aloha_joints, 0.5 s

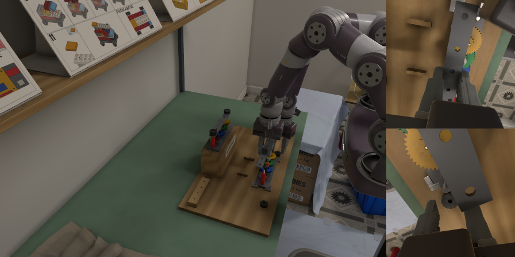R joints -14 25 48 98 0 9 -62, 355 -115 51, 0 0 -100, 97 -24 0, 35. L joints -29 32 25 100 0 23 -60, 387 7 111, 0 0 -100, -100 -2 0, 21. Torso joints 755. Base. Camera 253 937 789, 34 -77 -54, -91 -40 -1
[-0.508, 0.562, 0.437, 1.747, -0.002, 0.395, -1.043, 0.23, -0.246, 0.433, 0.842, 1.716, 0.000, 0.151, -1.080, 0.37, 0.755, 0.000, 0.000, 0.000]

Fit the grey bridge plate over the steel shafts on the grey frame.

[-0.532, 0.549, 0.468, 1.786, -0.003, 0.338, -1.018, 0.00, -0.245, 0.433, 0.842, 1.716, 0.000, 0.151, -1.080, 0.37, 0.755, 0.000, 0.000, 0.000]
